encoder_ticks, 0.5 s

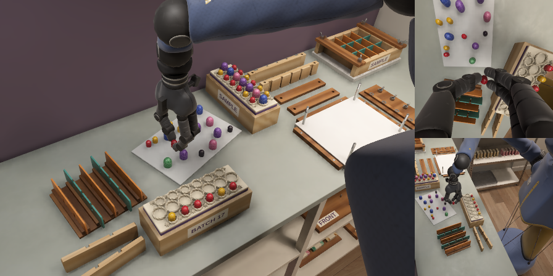R joints 121 5 -109 97 -70 28 -37, 706 151 159, 1 0 -100, -79 -62 0, 6, tips 0 -16 177, 15 10 177, -15 17 179. Torso joints 594. Camera -24 235 866, 70 -16 -69, -18 -98 4
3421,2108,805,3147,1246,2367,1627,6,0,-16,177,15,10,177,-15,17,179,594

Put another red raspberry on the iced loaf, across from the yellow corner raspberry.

3432,2080,867,3265,1267,2353,1661,0,0,-13,176,15,10,177,-15,12,178,593
